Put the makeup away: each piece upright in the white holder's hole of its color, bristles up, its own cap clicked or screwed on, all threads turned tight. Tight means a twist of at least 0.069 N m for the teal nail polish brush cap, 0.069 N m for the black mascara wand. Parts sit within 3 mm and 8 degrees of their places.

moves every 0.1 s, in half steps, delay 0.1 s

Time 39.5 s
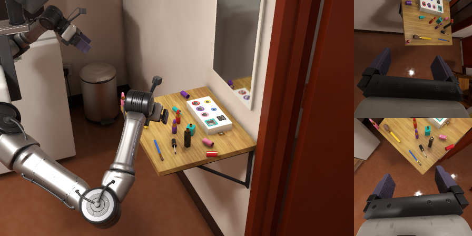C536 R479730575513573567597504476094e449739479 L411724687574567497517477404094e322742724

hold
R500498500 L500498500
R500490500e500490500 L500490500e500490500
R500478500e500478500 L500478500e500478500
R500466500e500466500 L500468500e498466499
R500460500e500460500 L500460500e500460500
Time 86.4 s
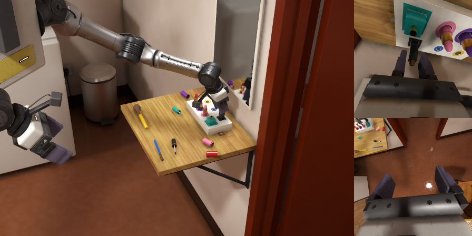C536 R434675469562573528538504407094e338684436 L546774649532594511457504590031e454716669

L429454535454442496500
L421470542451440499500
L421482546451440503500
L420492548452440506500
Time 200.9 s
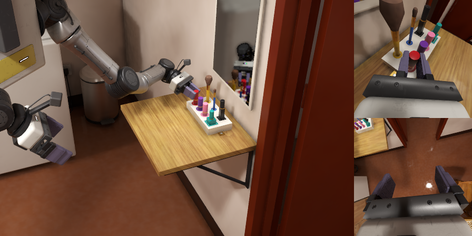C536 R434675469562573528538504407094e338684436 L522774675575535444440500420021e449733633

L500492500
L498496499
hold
hold
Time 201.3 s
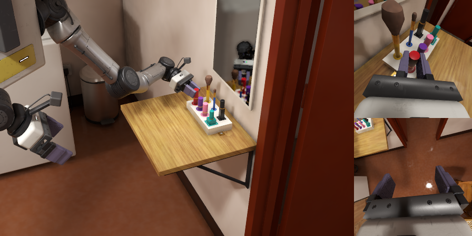C536 R434675469562573528538504407094e338684436 L522772675575534444440500420021e450733632

hold
L500510500
L500520500
L500522500498500499500
L500516500
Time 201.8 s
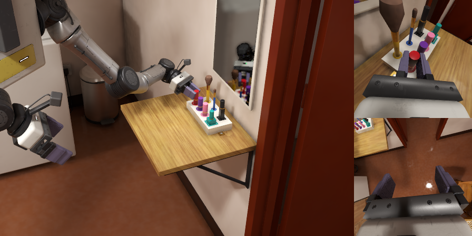C536 R434675469562573528538504407094e338684436 L522774675575534443440500420021e449733633

L502510501
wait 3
L498504499502500501539
hold
hold
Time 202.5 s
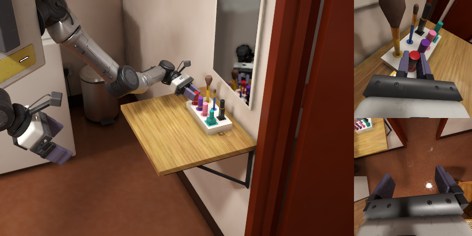C536 R434675469562573528538504407094e338684436 L522775675575533443440500420021e449733634

hold
hold
L501500498
hold
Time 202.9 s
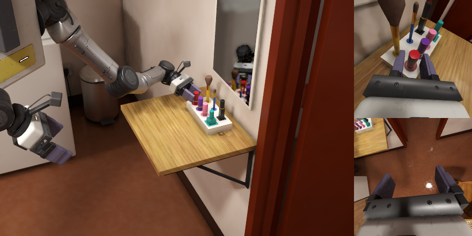C536 R434675469562573528538504407094e338684436 L522776675575534443440500420041e449734634

hold
hold
hold
L500492500
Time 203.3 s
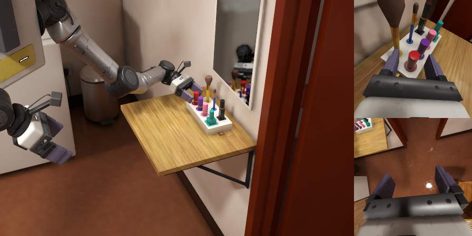C536 R434675469562573528538504407094e338684436 L522776675575534443440500420060e449733634

L500474500
L496452498506498506500
L490434493519496515500
L483430482531494526500
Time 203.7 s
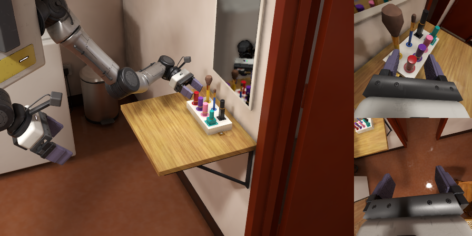C536 R434675469562573528538504407094e338684436 L521769675575538445440501420060e450733631

L470440471542492536500
L458454464546490541500
L450462462549490540500
L444470461549492540500
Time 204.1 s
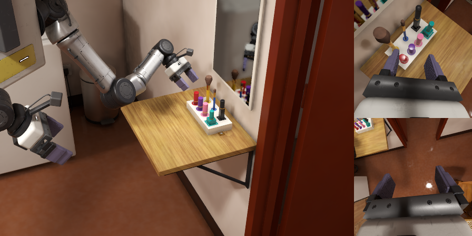C536 R434675469562573528538504407094e338684436 L514757669563570466444511418060e447734615

L438476460550492543500
L437486462547490539500
L438494467539492532500
L447500476530494525500
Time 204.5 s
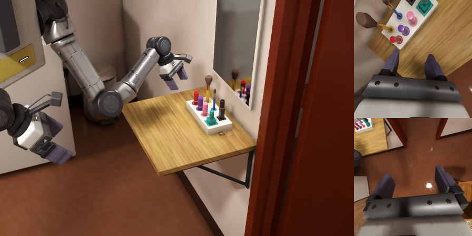C536 R434675469562573528538504407094e338684436 L502752661542591498445524420060e437738602

L459504487519496515500
L474504493510498507500
L486504497
hold
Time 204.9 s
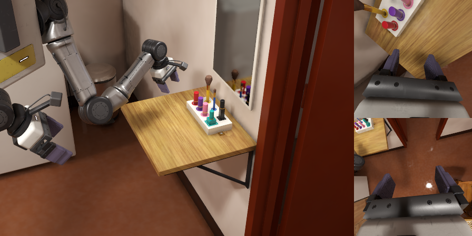C536 R434675469562573528538504407094e338684436 L494752658533594510445528422060e429740597

hold
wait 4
L498500499
hold
hold
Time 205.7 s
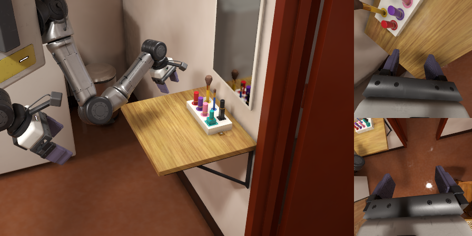C536 R434675469562573528538504407094e338684436 L494753658533594510444528422060e428740597

hold
hold
hold
hold
